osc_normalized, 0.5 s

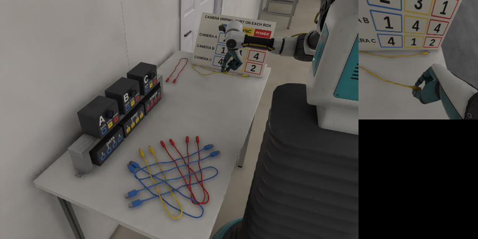R 391 -538 91, 39 22 -89, -59 -68 -43, 1, tips 16 36 124, 16 58 125, 7 45 63, -10 43 56, -22 42 51. Base. Camera 216 688 722, 25 -75 -62, -94 -33 1

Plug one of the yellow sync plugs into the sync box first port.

[-0.015, -0.012, 0.003, 0.000, 0.000, 0.000, 1.00, 0.000, 0.000, 0.000, 0.000, 0.000, 0.000, 0.000, 0.000, 0.000, 0.000, 0.000, 0.000, 0.000, 0.000, 0.000, 0.070, 0.063, 0.115]
